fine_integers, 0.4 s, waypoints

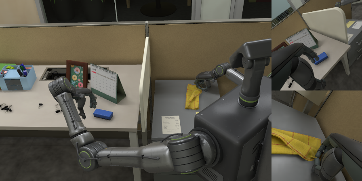R 693 -546 -3, 9 1 -100, 98 15 9, 0, tips 21 45 127, 22 63 129, 7 52 88, -12 48 78, -26 46 71. L 725 267 292, -8 -3 -100, -45 90 1, 66, tips 18 -13 148, 28 -97 149, 8 -97 149, -12 -48 79, -25 -47 71. Camera -376 795 1307, 63 -48 -61, -64 -77 -7
69330,-54583,-319,20031,23361,1050,0,2085,4451,12731,2245,6267,12931,729,5158,8816,-1158,4830,7817,-2555,4629,7055,72533,26724,29228,7001,-29792,139,6628,1826,-1326,14795,2818,-9737,14911,788,-9733,14905,-1184,-4792,7859,-2533,-4651,7065

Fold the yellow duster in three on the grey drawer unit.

70724,-52818,3632,19707,24568,-1352,0,2086,4682,12770,2289,5938,12970,688,5214,8846,-1161,4836,7753,-2503,4635,7073,72618,26720,29218,7002,-29794,137,6694,1799,-1320,14795,2816,-9757,14912,784,-9738,14900,-1193,-4766,7835,-2570,-4657,6988
